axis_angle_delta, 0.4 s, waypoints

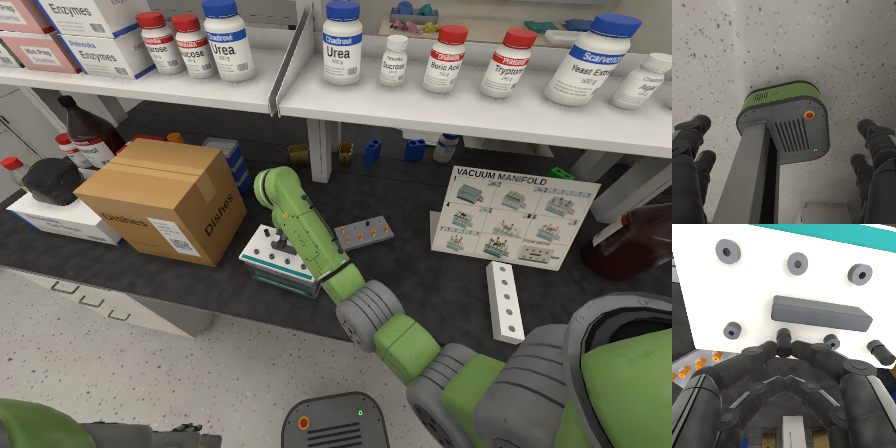R 570 39 1073, 25 -6 -97, 29 96 1, 9, tips 19 -12 146, 18 13 146, -18 6 146, -18 -5 145. L 98 436 694, -7 -28 -96, 97 -26 0, 126, tips 18 74 147, 18 -74 147, -18 -74 147, -18 74 147. Base. Head -8 51. Camera 107 -8 1685, 62 -9 -78, -14 -99 0

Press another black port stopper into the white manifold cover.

right position: 0.0 0.1 -0.2; gripper: 0.0; thumb: -0.1 1.7 -0.8; index: 0.1 -2.5 -1.3; middle: 0.0 -2.2 -1.3; ring: 0.0 2.2 -1.3
left position: 0.0 0.0 0.0; ring: 0.0 0.0 0.0
base: 0.0 0.0 0.0
